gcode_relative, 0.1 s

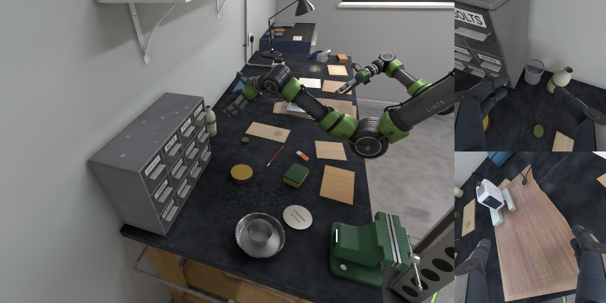R 579 -236 101, 55 39 -73, 13 -91 -39, 126, tips 0 -75 146, 12 74 147, -12 74 147. L 751 427 228, 58 52 -63, 67 -74 2, 76, tips 0 47 146, 12 -46 147, -12 -46 147. Camera 137 982 697, 57 -50 -65, -69 -73 -5

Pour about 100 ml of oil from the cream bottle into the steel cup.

T2 G91 G1 X17.9 Y-11.9 Z4.5 A1.0 B-0.7 C-0.5 S76.4
